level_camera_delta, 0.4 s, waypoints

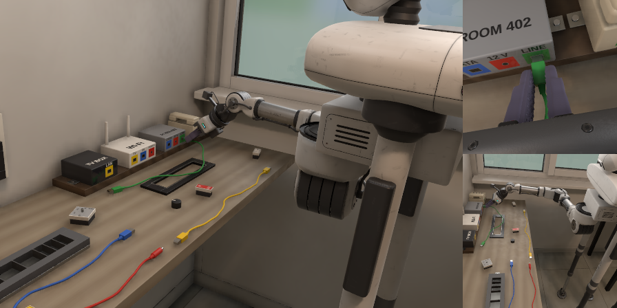R -99 467 1377, -66 67 33, 45 0 89, 14. Base. Camera 519, 3 35 94, 100 -8 0

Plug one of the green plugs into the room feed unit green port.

R485500508501501501486 B500500500
